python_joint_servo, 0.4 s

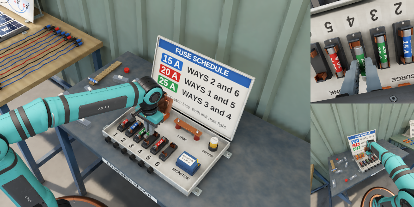R joints 37 -12 115 0 77 -16, 434 -279 64, 0 0 -100, 35 94 0, 12. Camera -330 -598 1032, 67 26 -70, 35 -94 -1
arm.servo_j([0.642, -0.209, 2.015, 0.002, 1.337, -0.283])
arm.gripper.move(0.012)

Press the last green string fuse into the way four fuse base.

arm.servo_j([0.660, -0.209, 2.021, 0.003, 1.332, -0.307])
arm.gripper.move(0.000)
